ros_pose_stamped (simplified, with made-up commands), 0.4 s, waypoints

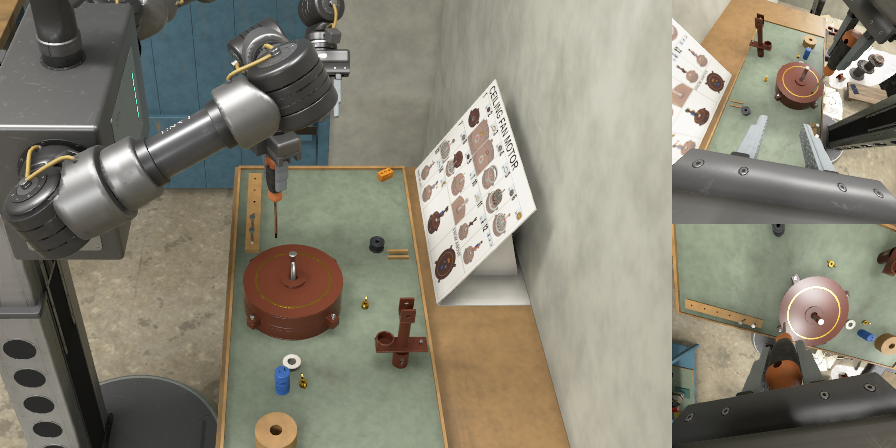R 372 59 271, 0 0 -100, 49 -87 0, 33. L 462 244 289, 1 -71 -71, -100 -1 0, 46. Base. Camera 405 -1148 1294, 5 73 -69, 100 -4 4
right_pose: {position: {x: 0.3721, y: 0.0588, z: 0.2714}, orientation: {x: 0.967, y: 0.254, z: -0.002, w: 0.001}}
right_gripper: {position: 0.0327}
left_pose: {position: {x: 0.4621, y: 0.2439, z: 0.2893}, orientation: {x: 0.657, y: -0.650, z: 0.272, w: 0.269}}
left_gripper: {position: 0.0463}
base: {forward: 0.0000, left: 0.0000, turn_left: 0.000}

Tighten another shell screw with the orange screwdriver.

right_pose: {position: {x: 0.4574, y: 0.0591, z: 0.2647}, orientation: {x: 0.775, y: 0.632, z: -0.001, w: -0.003}}
right_gripper: {position: 0.0004}
left_pose: {position: {x: 0.4624, y: 0.2440, z: 0.2890}, orientation: {x: 0.657, y: -0.650, z: 0.271, w: 0.269}}
